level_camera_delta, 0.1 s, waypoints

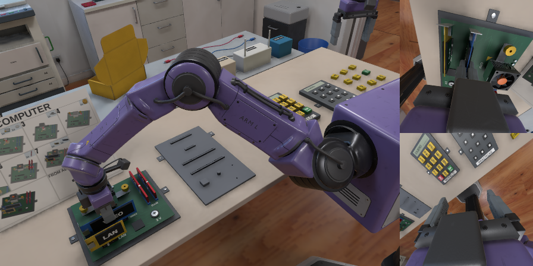R 456 398 945, 0 100 0, 100 0 9, 94. L -302 657 492, 0 100 0, -55 0 83, 8. Base. Camera 718, -5 62 78, 100 8 0

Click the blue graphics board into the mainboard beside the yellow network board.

R499501500500500500500 L500518502500500500492 B500500499
